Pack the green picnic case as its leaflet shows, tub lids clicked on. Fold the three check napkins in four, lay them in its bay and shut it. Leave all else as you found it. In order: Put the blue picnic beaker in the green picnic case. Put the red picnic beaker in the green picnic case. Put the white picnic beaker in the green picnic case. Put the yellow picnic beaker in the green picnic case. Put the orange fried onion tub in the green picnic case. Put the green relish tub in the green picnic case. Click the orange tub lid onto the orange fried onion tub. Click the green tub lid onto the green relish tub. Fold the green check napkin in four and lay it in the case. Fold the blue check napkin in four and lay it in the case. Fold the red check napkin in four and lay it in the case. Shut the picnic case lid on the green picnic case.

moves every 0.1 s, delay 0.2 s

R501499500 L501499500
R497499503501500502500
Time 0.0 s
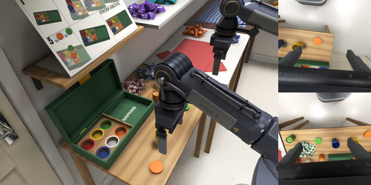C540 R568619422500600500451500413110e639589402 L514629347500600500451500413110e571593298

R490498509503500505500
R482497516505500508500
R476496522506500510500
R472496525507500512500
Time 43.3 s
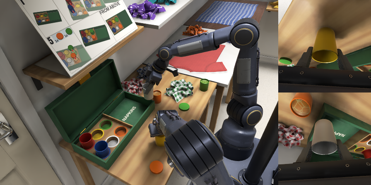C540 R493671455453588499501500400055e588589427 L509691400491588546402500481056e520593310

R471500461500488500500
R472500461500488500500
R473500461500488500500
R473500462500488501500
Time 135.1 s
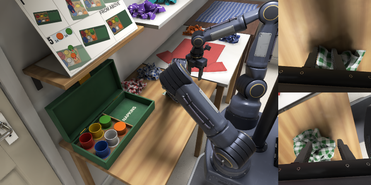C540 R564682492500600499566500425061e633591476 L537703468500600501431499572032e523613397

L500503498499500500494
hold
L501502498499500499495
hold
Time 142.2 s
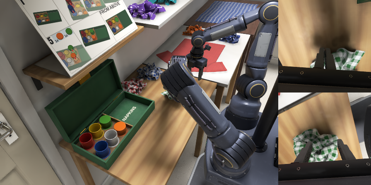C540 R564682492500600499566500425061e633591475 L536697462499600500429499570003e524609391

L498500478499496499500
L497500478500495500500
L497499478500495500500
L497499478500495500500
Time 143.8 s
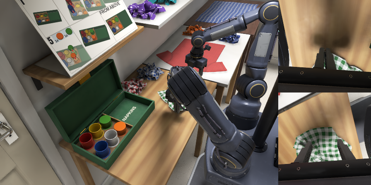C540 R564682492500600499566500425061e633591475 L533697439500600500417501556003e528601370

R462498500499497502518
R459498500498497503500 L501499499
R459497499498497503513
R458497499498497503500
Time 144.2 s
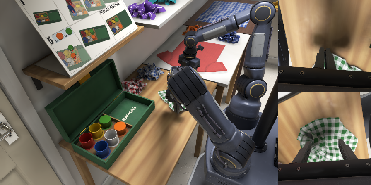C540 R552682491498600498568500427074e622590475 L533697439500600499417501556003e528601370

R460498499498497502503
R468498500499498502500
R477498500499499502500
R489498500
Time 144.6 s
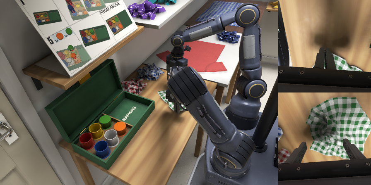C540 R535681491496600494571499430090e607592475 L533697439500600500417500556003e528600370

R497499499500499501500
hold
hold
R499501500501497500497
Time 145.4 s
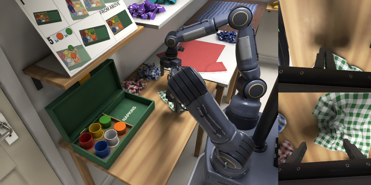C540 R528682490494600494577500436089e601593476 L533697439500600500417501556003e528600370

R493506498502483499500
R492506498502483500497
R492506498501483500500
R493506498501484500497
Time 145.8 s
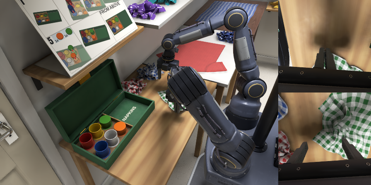C540 R525684490497600495588501453084e597595476 L533697439500600500417501556003e528600370

R493506498502484500500
R492506498502484500497
R492506498502483500500
R492506498501483500497
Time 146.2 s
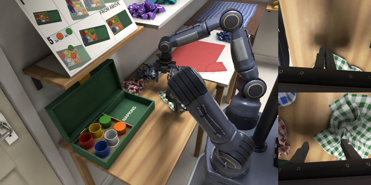C540 R521687489498600496597501476078e593597477 L533697439500600500417500556003e528600370

R493507498501483500500e489505499
R493507498502484499497e489505499
R494507498502484499500e490505501
R494509499502485500497
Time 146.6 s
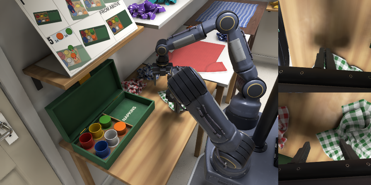C540 R518690488499600498600501500072e589599478 L533697439500600500417500556003e528600370

R495512499501487500500
R496517499501492500497
R498520499
R500519499500500500497
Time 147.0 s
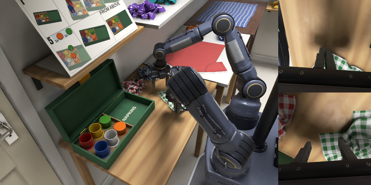C540 R515694488500600500598500522066e585601478 L533697439500600500417500556003e528600370

R500513499
R501507499500500500497
hold
R501499500500500501497
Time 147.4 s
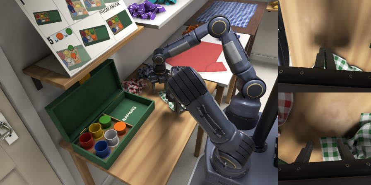C540 R514701487500600500597500524060e582603479 L533697439500600500417501556003e528600370

hold
R500499500500500500497
hold
R501500499500500500497
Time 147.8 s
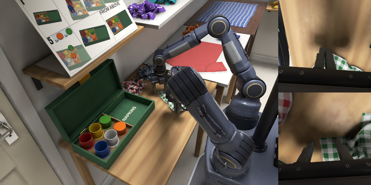C540 R514702487499600500597500524054e582603479 L533697439500600500417500556003e528600370

hold
R501499500500500500497
R500499500
R500500500500500500497
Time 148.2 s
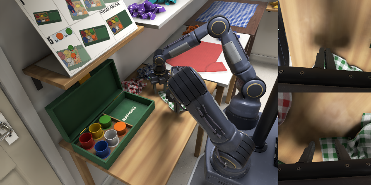C540 R514702487500600500597500524048e582603479 L533697439500600500417501556003e528600370

R501502499
R501503499
R501503499
R500502500
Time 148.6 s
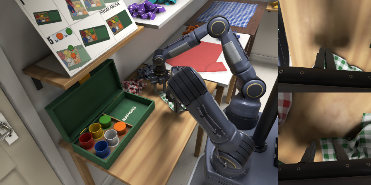C540 R514703487500600500597500524042e581603480 L533697439500600500417501556003e528600370

R500502500
hold
R501499500
hold
hold
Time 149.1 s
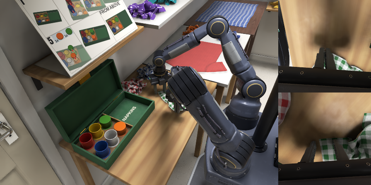C540 R514704487500600500597500524042e581604480 L533697439500600500417500556003e528600370

R500500499
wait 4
R501501500
R501502500
hold
hold
R500503499500501500490
hold
hold
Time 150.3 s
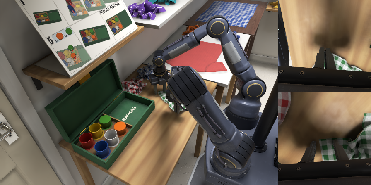C540 R514704487500600500597500524042e581604480 L533697439500600500417500556003e528600370

R501502499
R501502499500499501490
hold
hold
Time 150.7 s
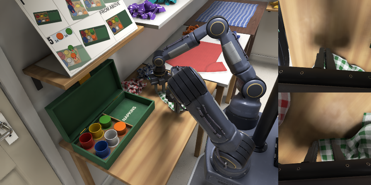C540 R514704487500600500597499523025e581604479 L533697439500600500417501556003e528600370

hold
R500502500499500500490
hold
hold
R501503499
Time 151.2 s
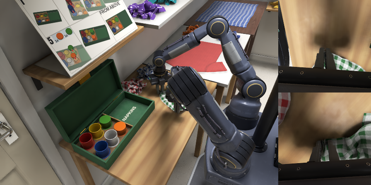C540 R514704487500600500597500524012e581604480 L533697439500600500417500556003e528600370

hold
R501502499
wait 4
R501503499
hold
R501502499
hold
hold
hold
R501503499
hold
R501502499
hold
hold
R501503499
hold
R501502499
hold
hold
R501503499
hold
R501502499
hold
hold
hold
R501503499
hold
hold
R501502499
hold
hold
hold
R501503499
hold
hold
R501502499
hold
hold
hold
R501503499
hold
hold
R501502499
R501502499500500500494
R501502499500500501494
R501503499500500501494
R501503500500500500495
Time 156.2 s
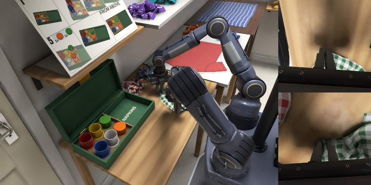C540 R514704487500600500597500524012e581604480 L533697439500600500417501556003e528600370

R501502500
hold
hold
hold
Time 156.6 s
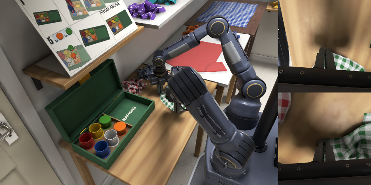C540 R514704487500600500597500524002e581604480 L533697439500600500417500556003e528600370

hold
R501503500
hold
hold
R501502500
hold
hold
hold
hold
R501503500
hold
R501502500
hold
hold
hold
R501503500
hold
R501502500
hold
hold
hold
R501503500
hold
R501502500
hold
hold
hold
hold
R501503500
hold
R501502500
hold
hold
hold
R501503500
hold
R501502500
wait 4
R501503500
hold
R501502500
hold
hold
R504495500500501500500 L501496500500502500500
R507488501500502500500 L502492500500504500500
R510477501500503501500 L503488500500506500500
R512471502500503501500 L504486500501507501500
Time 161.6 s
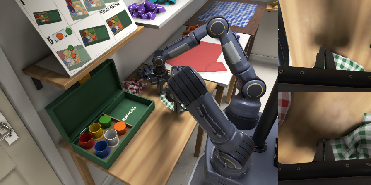C540 R515703488500600500597500523002e582603480 L533696439500600499418501558003e528600370

R516470502500504501500 L505484501501509502500
R519473503501506502500 L505483501501511502500
R523476504501509503500 L506482502501513503500
R525479504502510504500 L507481502501514505500
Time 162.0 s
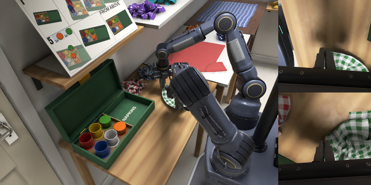C540 R519693489499600500598501519002e590599479 L534691439499600500424499565003e530599368

R527480505502511505500 L507480502501515506500
R527481505502511505500 L507481502502515505500
R526481505502511505500 L507481502502515505500
R526481504502510505500 L506481503502515505500
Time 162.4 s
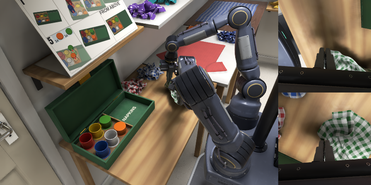C540 R529684491493600503600507506002e604593478 L537683440493600502438494579003e533597366

R526479503502510505500 L506481503501515505500
R526479502501510504500 L506481502501514505500
R525477501501509503500 L507478502501513504500
R524476500500508503500 L508475502500513503500
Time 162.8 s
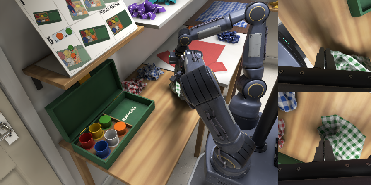C540 R540676493486599507599514491002e620591477 L539675442487599506457489590003e536596363

R523476498500507502500 L508475501499512503500
R523475497500507502500 L508474501498511503500
R522474496500506502500 L507474501498511503500
R521474496499506502500 L507474501499512503500
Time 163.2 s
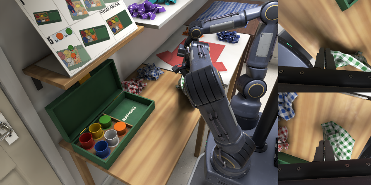C540 R550666494483598509596519479002e635591476 L542666443483598509475487596003e538594361

R521474497499507502500 L507475501499512503500
R522474496500507502500 L507475501499511503500
R522474496500507502500 L507474501499511503500
R522474496499506501500 L507474501499512502500
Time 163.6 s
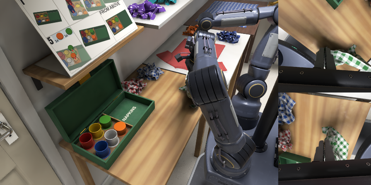C540 R558656493480598510593522470002e647593475 L545655443481598510492489599003e540594361

R522475496499506501500 L507475501499512502500
R521475497500507502500 L507475501498511503500
R519477497500506502500 L507477501499510503500
R517479497500505502500 L506480501499509502500
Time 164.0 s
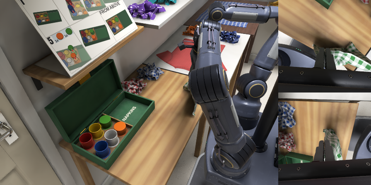C540 R569644492479597511588524460002e659598474 L548643444479597511511491599003e541593363

R513485497500504501500 L503485500499507502500
R509489498 L503489500499505501500
R505494499499501500500
L501498499
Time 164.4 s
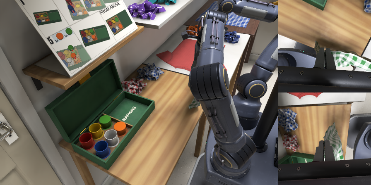C540 R575637492477596513585526454002e663600473 L550636445478597512522493597003e541593364

R500500499
hold
hold
hold
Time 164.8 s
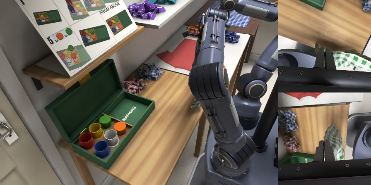C540 R576635492477597512585526453002e664600473 L550635445478597512524493597003e541593364

hold
hold
hold
hold
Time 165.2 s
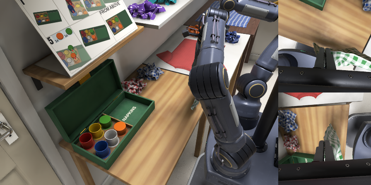C540 R576636492477597512585526453002e663600473 L550635445478597512524493597003e541593364

hold
hold
hold
hold
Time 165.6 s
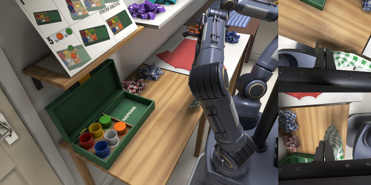C540 R576636492477597512585526453002e663600473 L550635445478597512524493597003e541593364

hold
hold
hold
hold
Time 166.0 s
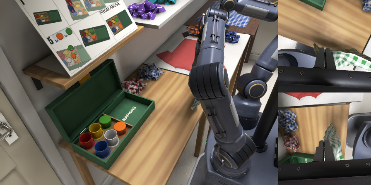C540 R576636492477597512585526453002e663600473 L550635445478597512524493597003e541593364

hold
hold
hold
hold
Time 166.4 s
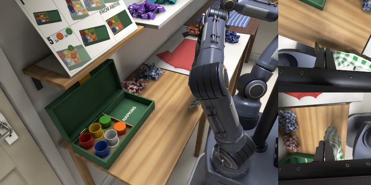C540 R576636492477597512585526453002e663600473 L550635445478597512524493597003e541593364

hold
hold
hold
hold
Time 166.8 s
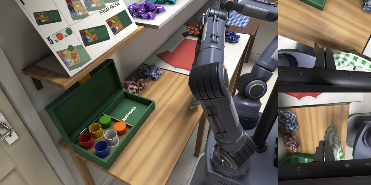C540 R576636492477597512585526453002e663600473 L550635445478597512524493597003e541593364

hold
hold
hold
hold
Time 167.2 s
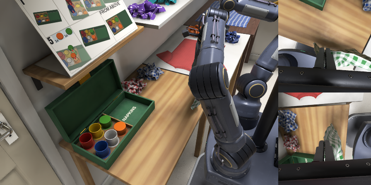C540 R576636492477597512585526453002e663600473 L550635445478597512524493597003e541593364

hold
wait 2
R501499500
R501499501 L499500498
R502499501 L498500497
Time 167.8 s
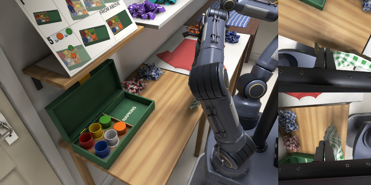C540 R576636492477597512585526453002e663600473 L550635445478597512524493597003e541593364

R502499501 L498499496
R502499502 L499499496
R502499502 L499499496
R502499502 L499500496
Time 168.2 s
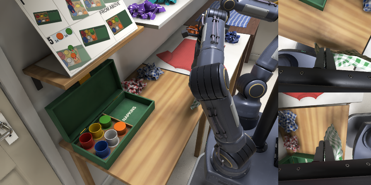C540 R576635493477597512585526453002e664600473 L549635444478597512524493597003e541593364

R502498502 L499499496
R502498502 L499499497
R502499501 L499500497
R500500499 L500500499
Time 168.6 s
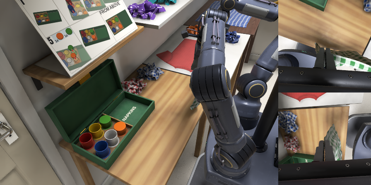C540 R577635494477597512585526453002e664600473 L549635443478597512524493597003e542593362

hold
hold
hold
hold
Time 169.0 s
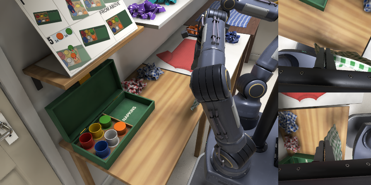C540 R577635494477597512585526453002e664600473 L549635443478597512524493597003e542593362

hold
hold
hold
hold
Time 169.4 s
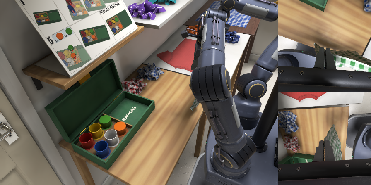C540 R577635494477597512585526453002e664600473 L549635443478597512524493597003e542593362

hold
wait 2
R496504502501501500500 L496505502500500501500
R491510505 L491510506
R485516509 L485517510
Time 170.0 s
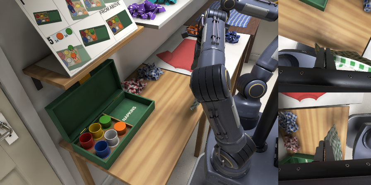C540 R577635494477597512585526453002e664600473 L549635443478597512524493597003e542593362

R482519511 L482520512
R480522512 L481523512
R480523511500500499500 L481524512
R481523511 L482524511
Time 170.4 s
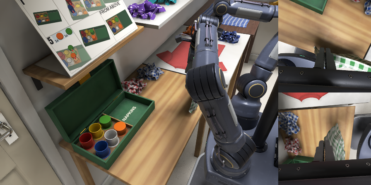C540 R570642498477597513584526453002e660598473 L542642448477597512524494597003e539594364

R482524511 L482524511500501499500
R482524510500500500500 L482524510
R482525510500500499500 L482525510500500499500
R483524510 L483525510
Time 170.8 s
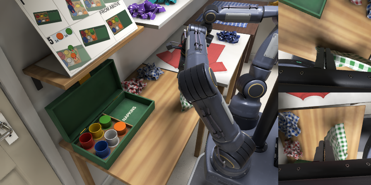C540 R562653502479597512585525453002e651594474 L534653452478597512525494597003e535596368

R483525511500500499500 L482525511
R482524511 L482524511499500499500
R482525511499500499500 L482525511
R482523510 L483524510
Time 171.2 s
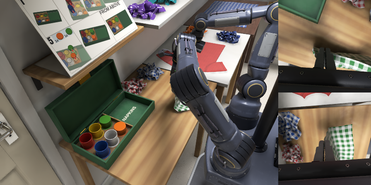C540 R554663507480597512585523453002e640592475 L526663457479597511525494597003e530599372

R482524511 L482524510500500499500
R481523511500500500500 L481523511
R481523511500500499500 L480523512500500499500
R481522512499500498500 L480522512499500498500
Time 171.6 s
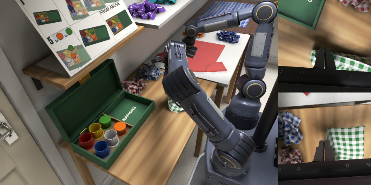C540 R545675512481598511585521453002e625591478 L517675462481598510524495597003e523605379

R480520512498500497500 L480521511498500497500
R479520512498500497500 L480520511498500497500
R479520511498500497500 L479520512499500497500
R479519512499500497500 L479520512498500497500e486522516
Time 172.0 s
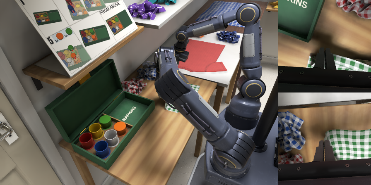C540 R537683516485598509586517452002e613592481 L510683466484598508524496597003e519610383

R479518512499500497500 L479519512498500497500
R480517511498500497500 L481517511498500497500
R484514509498500498500 L483514509499500498500
R488511507499500498500 L488511507499500498500
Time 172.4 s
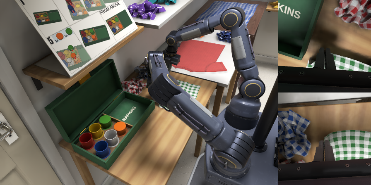C540 R528691521490599507587512452002e599598485 L501691471489599505524497597003e513619390

R492507505 L492507505
R496503502 L496503502
R499500500
R500499499
